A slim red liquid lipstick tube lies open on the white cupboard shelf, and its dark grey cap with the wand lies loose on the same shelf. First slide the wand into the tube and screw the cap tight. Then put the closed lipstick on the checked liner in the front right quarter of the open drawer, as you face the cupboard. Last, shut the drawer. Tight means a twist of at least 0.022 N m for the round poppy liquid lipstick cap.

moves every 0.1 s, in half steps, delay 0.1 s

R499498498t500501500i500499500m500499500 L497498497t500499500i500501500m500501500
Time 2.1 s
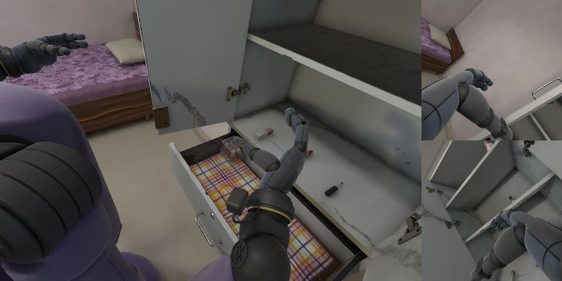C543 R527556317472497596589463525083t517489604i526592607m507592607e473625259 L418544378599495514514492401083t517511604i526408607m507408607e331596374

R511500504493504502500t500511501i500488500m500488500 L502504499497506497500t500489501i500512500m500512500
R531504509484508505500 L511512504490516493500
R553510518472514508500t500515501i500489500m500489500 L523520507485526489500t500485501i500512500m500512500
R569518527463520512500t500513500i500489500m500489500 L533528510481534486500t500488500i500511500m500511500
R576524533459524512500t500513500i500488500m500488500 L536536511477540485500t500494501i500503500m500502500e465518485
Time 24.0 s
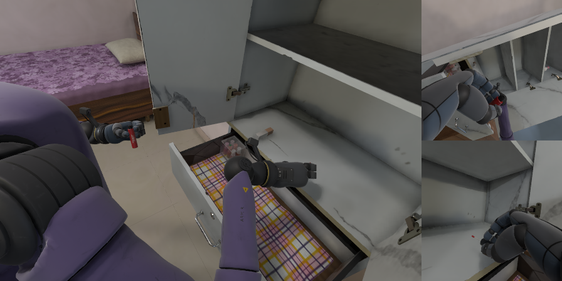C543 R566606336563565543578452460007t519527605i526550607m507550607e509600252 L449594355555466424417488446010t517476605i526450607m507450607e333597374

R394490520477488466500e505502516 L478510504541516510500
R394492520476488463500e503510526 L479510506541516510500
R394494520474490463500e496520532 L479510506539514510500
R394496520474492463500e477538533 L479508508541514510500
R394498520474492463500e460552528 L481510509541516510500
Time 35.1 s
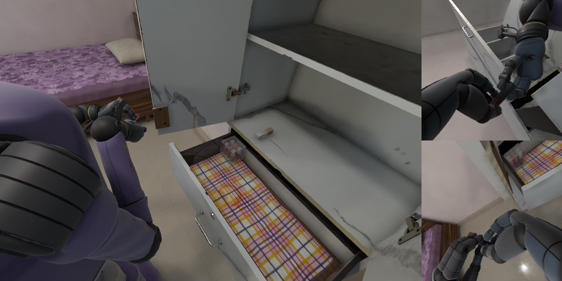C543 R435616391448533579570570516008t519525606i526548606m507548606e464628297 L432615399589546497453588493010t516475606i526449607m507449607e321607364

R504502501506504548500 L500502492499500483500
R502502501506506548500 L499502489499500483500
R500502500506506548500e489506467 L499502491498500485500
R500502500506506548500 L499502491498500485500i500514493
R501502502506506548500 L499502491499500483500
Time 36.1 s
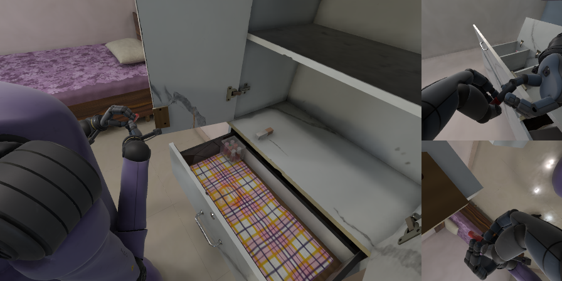C543 R435618391454473585486596523008t519525606i526549606m507549606e458630277 L432615399599516499484598489010t516475606i526449607m507449607e332617353

R497498503508506549500 L499502491499500483500
R497498503506506548500i500498499m500498499 L499504491498498485500
R495498503506506548500 L500504492498498485500
R495498503508506549500e514500494 L499504491498500485500
R495496503508506549500e542498498 L499502491498500485500
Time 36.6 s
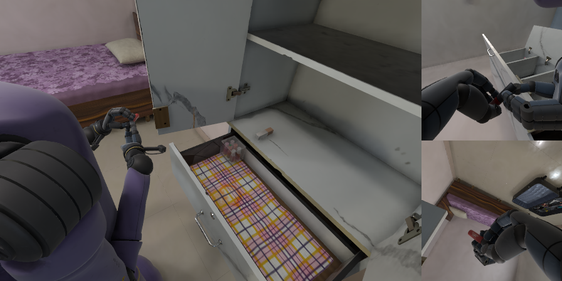C543 R434619391476452584446579530008t519525606i526549606m507549606e456630273 L431616399600502501498599487010t516475606i526449607m507449607e339619350

R496496501506504548500e557496505 L500502492498500485500
R498496501505504539500e553494510 L500502492500500487500
R499496502502504528500e540496512 L500502494499500489500
R499496502502502515500 L498500493
hold
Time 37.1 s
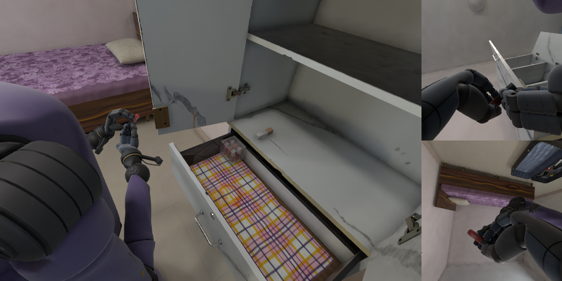C543 R434619391495445583427559534008t519526606i526549606m507549606e467629273 L432616399600492502509599486010t516475606i526449607m507449607e344618349

hold
Ri500498499m500498499
Rt499506499
Rt500502500i500499500m500499500 Lt505486496i500513493m500505498
Rt500499500i500501500m500501500 Lt505487496
Rt500497500i500503500m500503500
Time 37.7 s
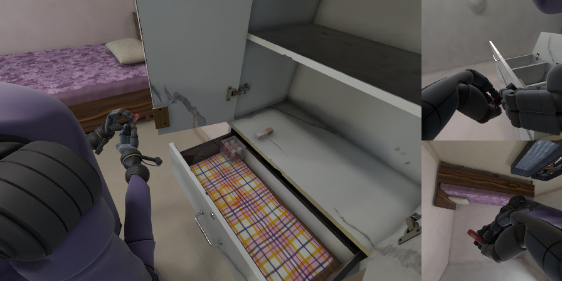C543 R434619391496445583426558534009t519525606i526550606m507550606e467629273 L432616399600491502509599486010t516475606i526449607m507449607e344618349

Rt500495500i500505500m500505500 Li500512494
Rt499483499i500520500m500517500 Lt503487496m500504499
Rt499488500i500522500m500518500
Ri500522499m500519499 Lm500503499
Rt499498500i500518499m500510500 Lt505486497i500510495
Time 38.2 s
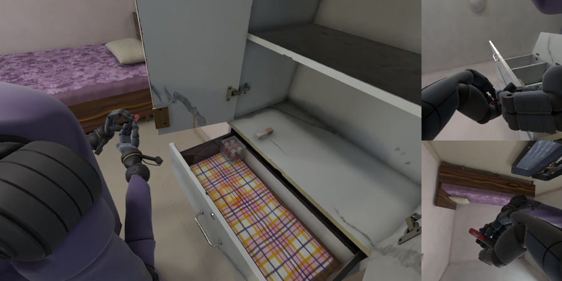C543 R434618392496444583426557535033t518513606i526562606m507562606e467629273 L431617399600492502508599486010t516476606i526450607m507450607e343619349

Ri500515499m500504501
Ri500513500
Rm500500502
Ri500513501 Lt507485496m500501500
hold
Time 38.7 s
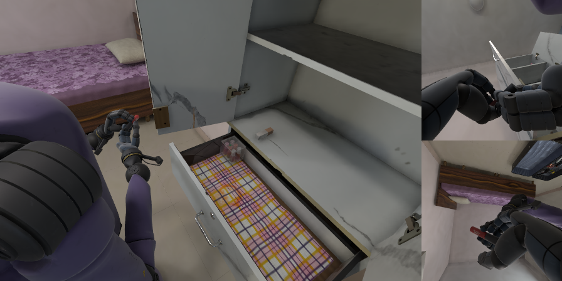C543 R435618392496444583426557535042t517511606i526569605m507569605e467629273 L431617399600492502508599486011t515477606i526451606m507451606e343618349

Rm500500501
hold
hold
R494500492i500513501 L506492500
R494500486 L508492509
R493498481 L506494514
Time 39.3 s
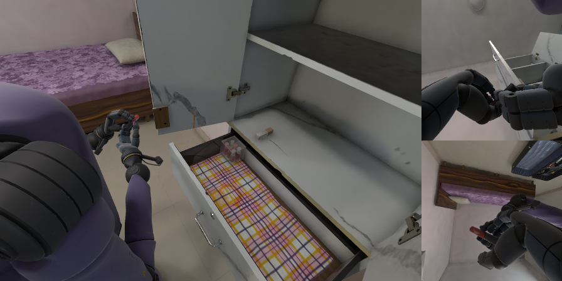C543 R434618391496444583426557535043t517511606i526570606m507570606e467629273 L431617399600492502508599486010t516477606i526451606m507451606e344618349

R494496479i500508500 L499498516500502500500t504488497i500508496
R492504479498492493500i500498500 L482496503504510507500m500501500e476488524
R489514480498482487500i500496500 L466490481507518517500t503487497
R486522477496474480500i500495500 L452492465511526526500i500509496
R484528470495468475500 L450496451515530534500t503486496
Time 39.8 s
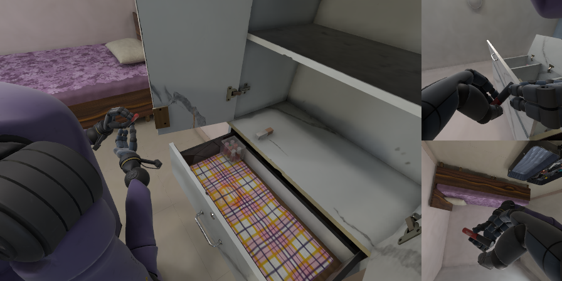C543 R432620386488446583427561529045t517511606i526572607m507572607e471628270 L429616400600498494501599489011t518477606i526450606m507450606e339616354

R483530466494466473500 L455500449517528541500
R481530465494464471500 L464504447516526545500i500510495
R481526465494464471500 L472508448515524546500
R484524464492466470500 L478512447516520549500
R484522462492464470500 L485516447516518551500
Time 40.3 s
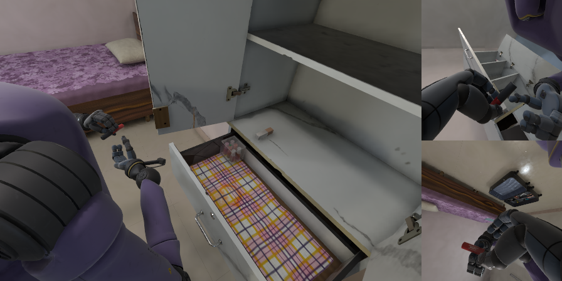C543 R427628377449458576440580504042t517511606i526569607m507569607e486623272 L418619386588538472463592507010t518476606i526450607m507450607e314609361

R484520462492464472500 L489518448514516550500
R488516459490466472500 L494520450511514552500
R488510457490466470500 L499522449511514552500
R489504453490466470500 L503524451511514552500
R490498449488468471500 L504524451509512553500t502487497
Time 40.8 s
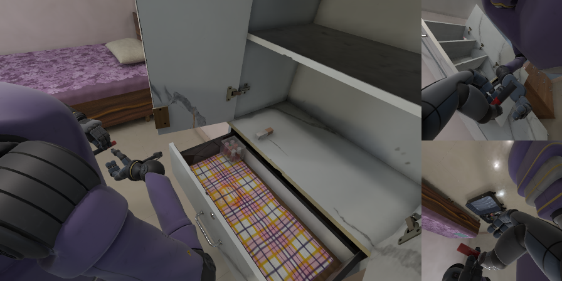C543 R422634365417486553470593478042t517511606i526569607m507569607e499616280 L414627370551580469424559528010t518476606i526450607m507450607e308587376

R495490446487470473500 L506524454508510550500
R500482446487474475500 L507524458507508546500
R498474451487480481500 L509522463505506539500
R498474464490486486500t498495500 L507518469503504530500
R500484479494492492500 L503508484501502517500
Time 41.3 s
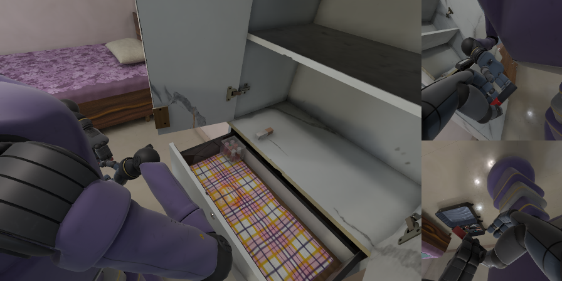C543 R421632352406510534496593463040t517513606i526569607m507569607e505611284 L415634360514595472410524537010t517477606i526451606m507451606e322569385

R499492491t500499500
hold
hold
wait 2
R498498499 Lt501486496
R496498499
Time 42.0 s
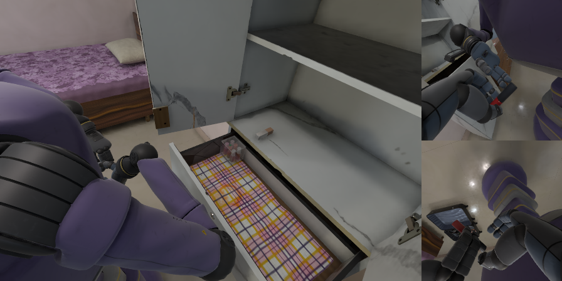C543 R421631349406514530501592461043t517511606i526569607m507569607e506610285 L415635358506596472409517538010t517476606i526450606m507450606e326566386

hold
hold
hold
R493500504499498502500
R485504508
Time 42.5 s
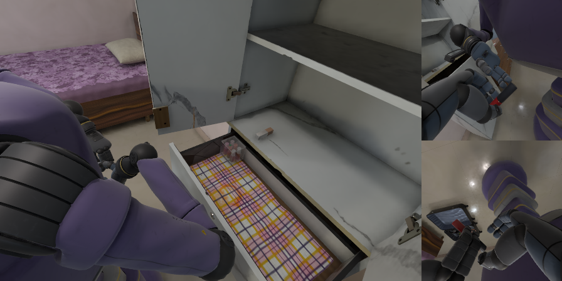C543 R421631349406514530501592461043t517511606i526569607m507569607e506610285 L415635358506596472409517538010t516476606i526450607m507450607e326566386

R483504507498498501500
R486502506
R491502503500498500500
R496502501500498500500
hold
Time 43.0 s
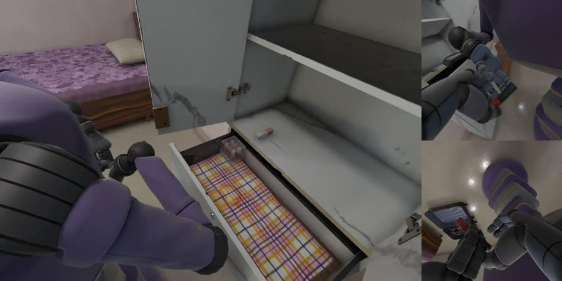C543 R418632351405513528500592460043t517511606i526569607m507569607e503613288 L415635358506596472409517538010t516476606i526450607m507450607e326566386

Rt500501500
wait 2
R492502498t500505500i500495500m500495500
R486506498500502500500
R483506501i500495500m500495500
R480504502t500504500i500495500m500495500
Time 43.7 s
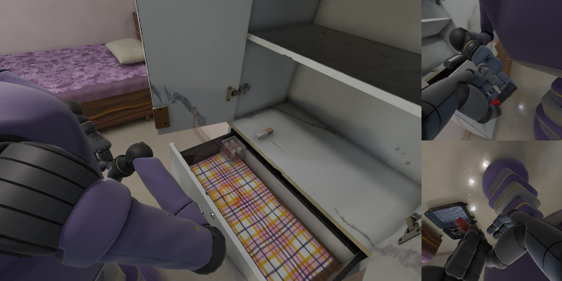C543 R416633351405513528500592460035t516514606i526565607m507565607e502613288 L415635358506596472409517538010t516476606i526450607m507450607e326566386

R482502503t500504500i500495500m500495500
R487500502t501504500i500495500m500495500
R491498501t501504500i500495500m500495500
Rt500504500i500495500m500495500
R498498499t500504500i500495500m500495500
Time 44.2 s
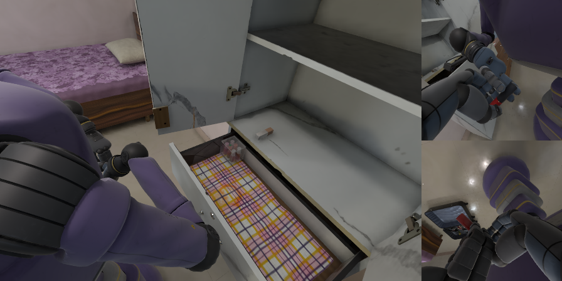C543 R413634352405513528500592460023t516519606i526558607m507558607e499615290 L415635358506596472409517538010t516476606i526450607m507450607e326566386

Rt500505500i500495500m500495500
Rt501505500i500495500m500495500
Rt501505500i500495500m500495500 L499496498
Rt501505500i500500499m500494500
Rt501501500i500501500m500494500
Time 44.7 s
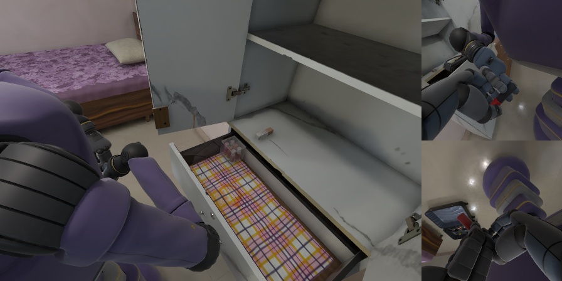C543 R413634352405513529500592460013t516523606i526552607m507552607e499615290 L415635358506596472409517538010t516476606i526450607m507450607e326566386

Rt501502499i500499499m500498499 Lt502490497i500507496m500501500
Rt501511497i500492497m500495498 Lt502489497i500508496
Rt502521494i500487494m500492497 L499498498501500498500t503487497i500509496
R498500499503502505500t503527490i500483491m500490496 L497498497497498491500t503486496m500502499
R497500497507506512500i500483491 L497498497493494483500t502488497m500501500
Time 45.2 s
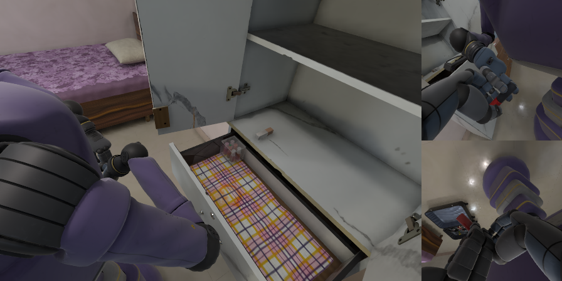C543 R413634352405511529499592460010t516525606i526551607m507551607e499616289 L415635359509595471409520537010t517476606i526450607m507450607e324568386

R497500497509508519500m500490495 L494498498488488471500t502489497i500508496
R497502497511510526500 L492500498482484463500t503488497
R497502497512512529500 L490502499481482459500t503487497i500509496m500502500
R497502497515512527500 L490502499481482459500t503486496
R496502499515512527500 L492502498481482459500i500510495
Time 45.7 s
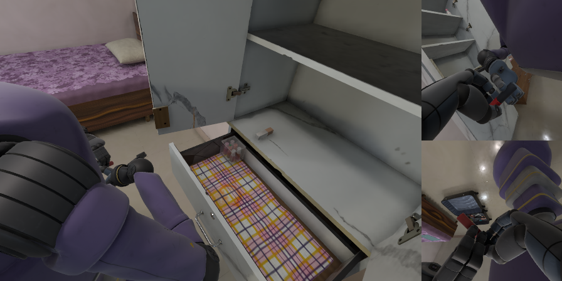C543 R412635352408489538476592470009t516526605i526551607m507551607e498616280 L414635359540583462416550521010t516476606i526450607m507450607e311585378

R496502499512512529500 L492504498481484459500
R496502499513512527500 L492504498479484458500
R496502499513512527500 L495504496479482458500
R496502499513512527500 L495506494481482459500
R496502499513512527500 L495506494483484461500
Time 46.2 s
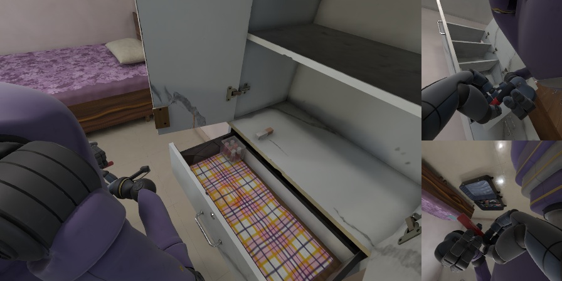C543 R412635352420460545450585485009t515526605i526551607m507551607e492619269 L413635359574554459440580496010t516475606i526450607m507450607e303609356

R496502501510510522500 L497504495485486466500
R496500501508506515500 L499502496489490476500
L499500496493494488500
R500498500501500502500 L502498494497498495500
hold
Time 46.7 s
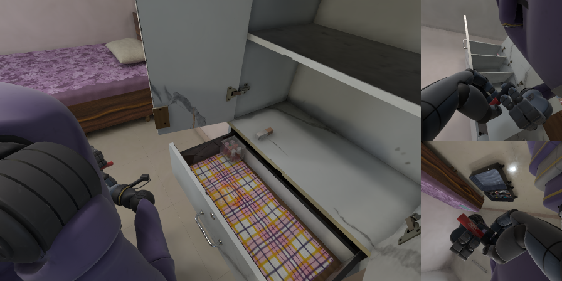C543 R411635352430446546437577495009t515526605i526551607m507551607e483623263 L413636360587532463460590482010t516475606i526449607m507449607e306619342

hold
R498498499503502503500 L500498494497500495500
R496498499504504507500t505525490m500490496 L500498494493496488500
R496498499507506512500 L500500494491494481500
R496498499508506515500 L500500494491492476500
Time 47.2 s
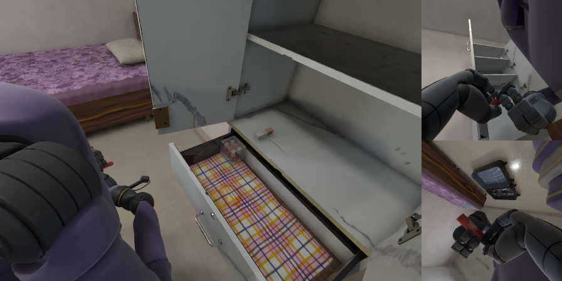C543 R411635352434442547433574498009t515526605i526551607m507551607e481623262 L412636360590525464466591478010t516475606i526449607m507449607e307621340

R496500499506504514500 L500502492490492478500
R498498499505504510500 L502500494493494483500
R498498499503502505500 L502498494497498491500
R498498499 L502498494499500496500
hold
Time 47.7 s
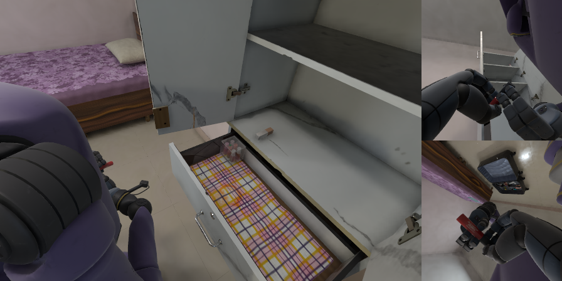C543 R411635352442433547426568505009t516526605i526551607m507551607e474625260 L412636360595509469481594470010t516475605i526449607m507449607e313625333

hold
R498498499503500505500 L502496494497500495500
R498498501504502507500 L502498492495498488500
R496498501505504512500 L502500492493494481500
R496498501506506514500 L502500492490492478500t503488497i500512494m500504499
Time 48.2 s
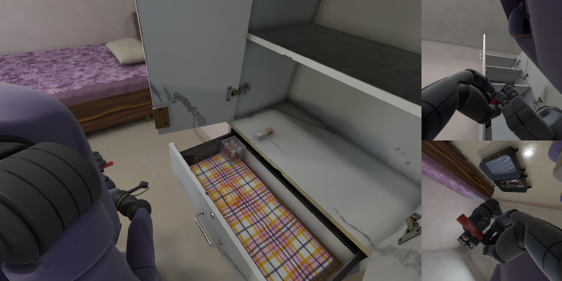C543 R411635352445430546424564507009t515526605i526551607m507551607e472626260 L412636360596503471487594467010t516475605i526449607m507449607e314626332

R496498499507506512500 L502498492492494479500
R498498499505504510500 L502498492495496484500
L502498494497498491500
hold
hold
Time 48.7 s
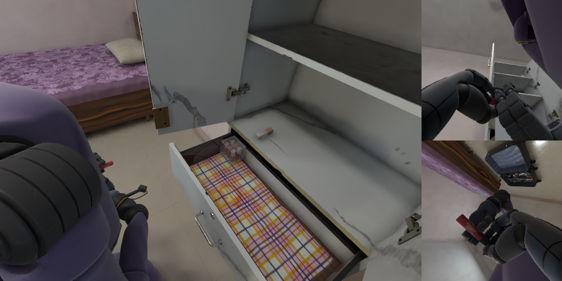C543 R411636352454424545419557513009t515526606i526551607m507551607e466627259 L412636360597488477502592461010t516475605i526449607m507449607e321628328

R498498501503500505500 L502496492498500493500
R496498501503502509500t506525490 L502498492495496488500
R496498501505504512500 L502500492493494481500
R496498499506506514500 L502500492491494476500
R498498501506504514500 L504498493491494481500
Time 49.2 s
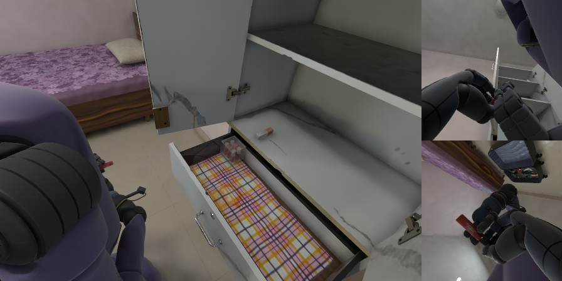C543 R411636352461419544415551517009t516525606i526550606m507550606e462627260 L412637360596478482513590457010t516474605i526449607m507449607e325629326

R498496501505502510500 L502498492494494486500
R498496501503502505500 L502496492497498491500
L502496492
hold
hold
Lt504484495i500516491m500507497
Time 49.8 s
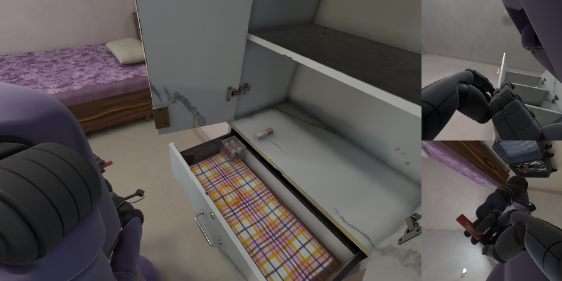C543 R411636352467416543413545521010t516525606i526550606m507550606e458628260 L412637360594469487522586454010t517474605i526449607m507449607e330629324

Rt505524491i500485493m500492497 Lt504480493i500519489m500509496
R498496501503500503500 L502496492499500496500
R498496501504502507500t505523491 L502496492498500493500
R498496501507504511500 L504496493495498488500
R497496503509504513500 L505496491496496486500
R497494503507504512500i500486493 L505498491495498488500
R497494503505504510500 L505496491497498491500
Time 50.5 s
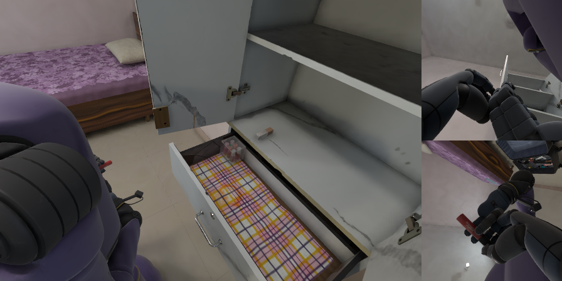C543 R411636352474412541411538525010t517525606i526550607m507550606e454628262 L412637360592462490529583453009t516474605i526449607m507449607e335629323

hold
hold
hold
Lt502490497i500509495m500504498
Lt500499500i500499500m500499500
Rt503523492m500493497 Lt500502500i500498500m500498500
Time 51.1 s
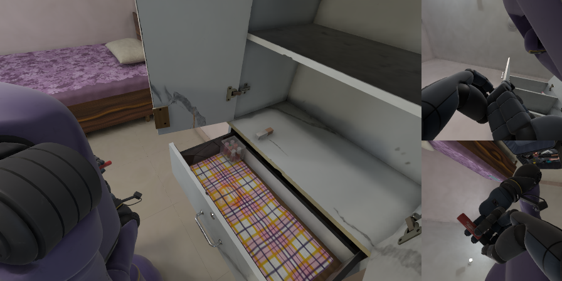C543 R411636352477411540410535526010t517525606i526550607m507550607e453629262 L412637360591460491531582453009t517474605i526450607m507450607e336629323

Lt500504500i500496500m500496500
Lt501510500i500488499m500490499
Lt502523499i500478499m500483499
Lt502525499i500482500m500484500
Lt503523498i500489500m500489500
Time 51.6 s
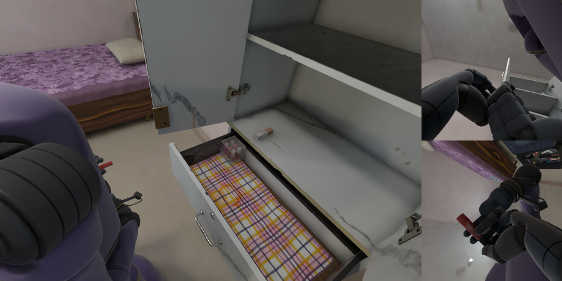C543 R411636352478411540410535526010t517525606i526550606m507550607e453629262 L412637360591460491532582453029t515482606i526438607m507438607e336629323

Lt504515498
L504498493498502499500t505509498
Lt504504499
Lt503500500
L503496490t503498500
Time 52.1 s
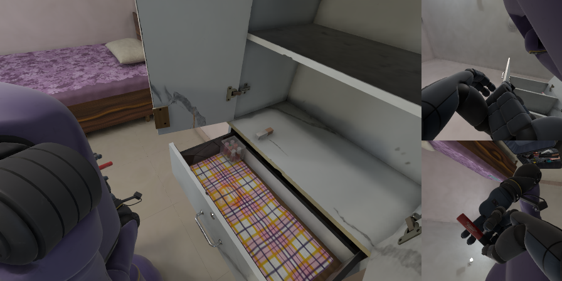C543 R411636352478411540410534526010t517525606i526550606m507550607e453629262 L412637360591460491531582452061t517504604i526427607m507427607e336629323

Lt503496500
Lt503496500
Lt503496500
hold
Lt503499500
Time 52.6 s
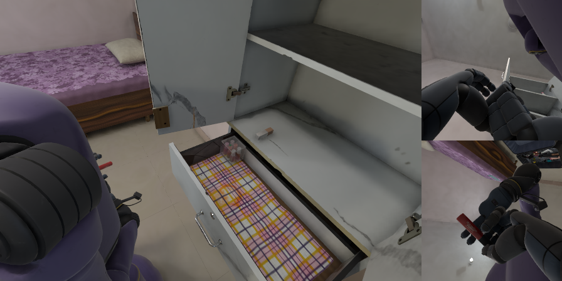C543 R411636352478411541410534526010t517525606i526550606m507550607e453629262 L412637360591460491531582453054t517497604i526427607m507427607e336629323

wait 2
Lt502501500
hold
L499500491t502501500
L488504492
L475510494
R499496502 L461514498t502500500
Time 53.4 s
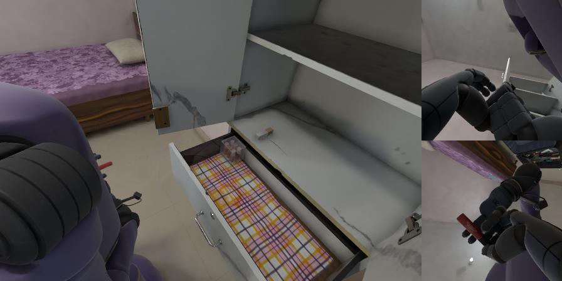C543 R411636352478411540410534526010t517525606i526550607m507550607e452629262 L411637359591460491531582453051t517494605i526427607m507427607e335629323

R505492489506500494500 L454518499
R513486471512498483500 L456518501t503500500
R520478448519496470500 L466512500
R529472432526494462500 L479506500t499499501
R539470428530494457500 L490502499t498499501
